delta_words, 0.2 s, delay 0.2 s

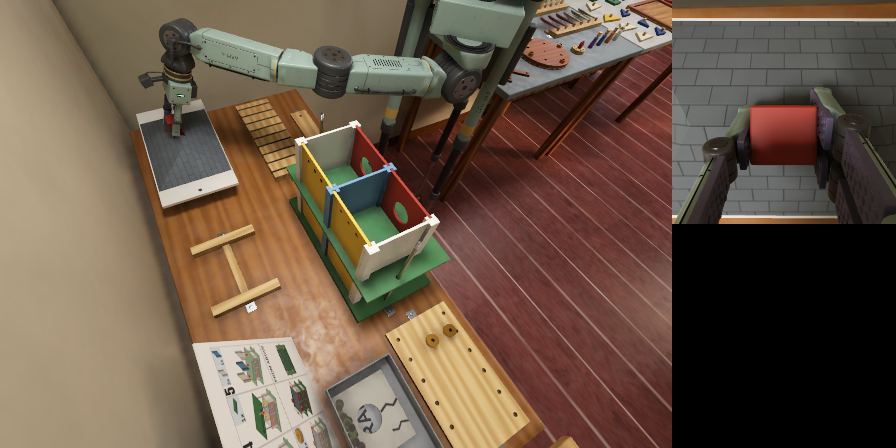R -416 648 730, -33 93 -18, -46 1 89, 35. Base. Camera 771, 6 84 54, 100 -7 0

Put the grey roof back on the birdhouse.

R right 25 up 94 near 15 tipaway 0 close 35 B500500500
